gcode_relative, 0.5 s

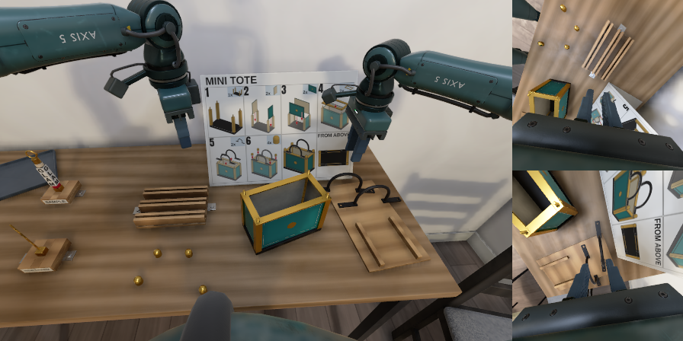R 523 -310 155, 0 1 -100, 99 -12 0, 30. L 541 70 223, 0 0 -100, 97 24 0, 17. Base. Head -9 43. Camera 111 -13 521, 72 -11 -69, -15 -99 0

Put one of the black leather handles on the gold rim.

T1 G91 G1 X3.7 Y-10.0 Z-47.2 A0.0 B-0.2 C-4.1 S30.4
